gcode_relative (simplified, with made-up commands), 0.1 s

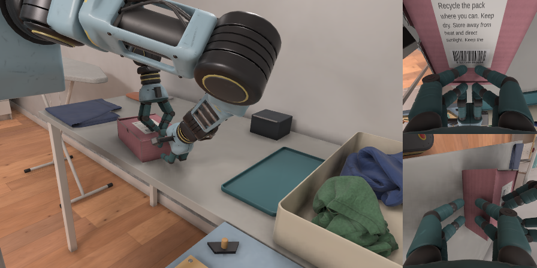R 381 -130 42, 20 74 -64, 17 62 77, 17, tips 19 -17 131, 19 17 131, -19 17 131, -19 -17 131. L 399 -66 87, -5 -28 -96, 96 -26 3, 12, tips 18 15 128, 19 -12 128, -19 -11 128, -19 12 128. Base. Camera -135 -698 404, 71 60 -38, 66 -75 5

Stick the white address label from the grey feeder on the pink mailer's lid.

T1 G91 G1 X0.0 Y0.0 Z0.0 A0.0 B0.0 C0.0 S17.6
T2 G91 G1 X0.0 Y0.0 Z0.0 A0.0 B0.0 C0.0 S19.3
T2 M100 (thumb) 0.0 1.9 -0.1
T2 M100 (index) 0.0 -1.0 -0.2
T2 M100 (middle) 0.0 -1.5 -0.1
T2 M100 (ring) 0.0 2.5 -0.1
